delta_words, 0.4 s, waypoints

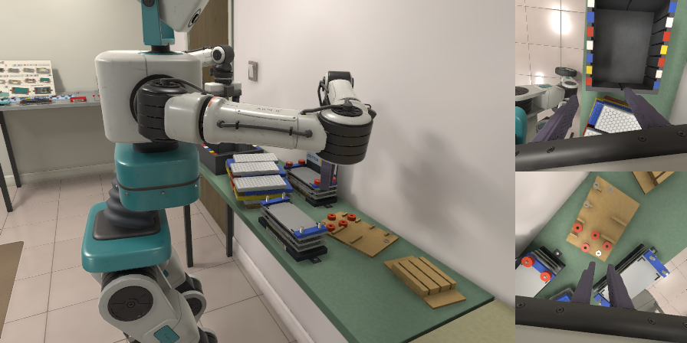R 193 364 837, -1 100 -1, -45 -1 -89, 23. L -117 323 1230, 0 100 0, 77 0 64, 91. Base. Camera 500, 1 37 93, 100 -2 0

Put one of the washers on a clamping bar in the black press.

R right 4 down 118 away 6 cw 12 L right 0 tipaway 0 B500500500
